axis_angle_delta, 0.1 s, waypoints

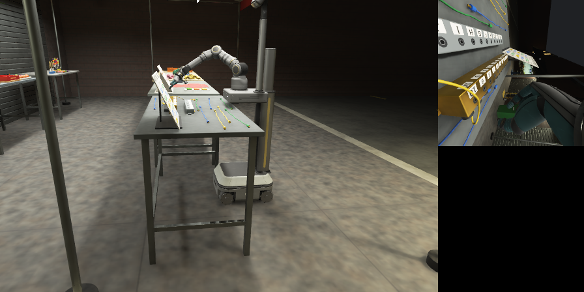R 612 -27 952, 66 16 -73, 0 98 21, 14, tips 12 21 105, 13 58 105, 5 36 62. Base. Camera 586 2270 1203, -15 -94 -31, -99 15 2

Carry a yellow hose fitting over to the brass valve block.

position: 0.0 -0.1 0.0; rotation: -0.66 -0.09 0.75 0.2; gripper: 1.4; thumb: 0.0 0.0 0.0; index: 0.0 0.0 0.0; middle: 0.0 0.0 -0.1
base: 3.0 -7.7 0.0
